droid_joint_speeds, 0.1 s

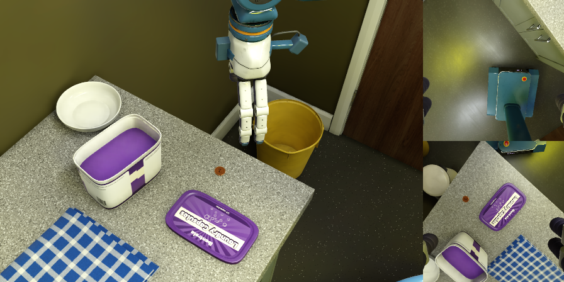R joints 161 0 66 0 -93 -88, 547 -228 1237, -1 0 -100, 4 100 0, 117, tips 0 -68 146, 12 66 147, -12 66 147. L joints 160 0 65 0 -94 90, 548 226 1242, 0 0 -100, 0 -100 0, 126, tips 0 75 145, 12 -74 147, -12 -74 147. Torso joints 673. Camera 723 307 1833, -14 -61 -78, -98 20 2

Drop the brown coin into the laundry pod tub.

[0.03, 0.10, 0.39, -0.09, 0.36, 0.59, 0.19, 0.000, 0.029, -0.005, 0.000, -0.047, -0.005, 0.000, -0.047, -0.005, 0.00, 0.00, 0.00, 0.00, 0.00, 0.00, 0.00, 0.000, 0.000, 0.000, 0.000, 0.000, 0.000, 0.000, 0.000, 0.000, 0.000]
